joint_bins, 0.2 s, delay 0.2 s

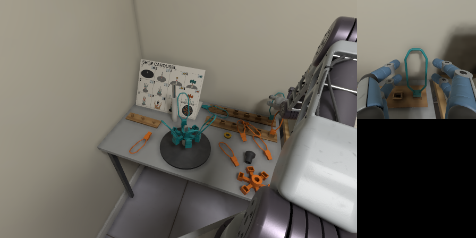R joints 52 64 92 -18 -40 98, 776 -610 113, 69 -57 -45, -64 -77 0, 68, tips 18 -42 146, 18 42 146, -18 42 147, -18 -42 147. Torso joints 483. Base. Head -19 44. Camera 252 163 698, 68 -23 -69, -32 -95 0

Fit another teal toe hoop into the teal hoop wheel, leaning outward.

128 129 127 128 128 128 138 128 128 128 128 128 128 128 128 128 128 128 128 128 128 128 128 128 128
